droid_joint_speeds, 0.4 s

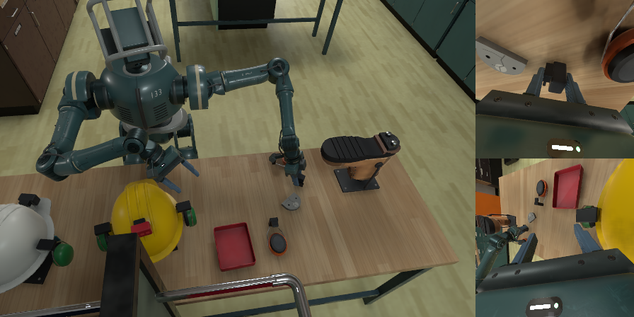R joints 85 9 -67 98 -106 73 72, 447 143 260, 26 62 -74, 33 -78 -53, 72. L joints 32 102 -57 104 -107 55 -108, 344 600 35, 19 29 -94, -84 54 0, 39. Torso joints 319. Base. Camera 1004 188 1087, -60 13 -79, 16 99 4

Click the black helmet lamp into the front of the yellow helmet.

[0.00, 0.00, 0.00, 0.00, 0.00, 0.00, 0.00, 0.34, 0.18, 0.15, 0.20, 0.01, 0.65, 0.24, -0.18, 1.00, 0.000, 0.000, 0.000, 0.000]
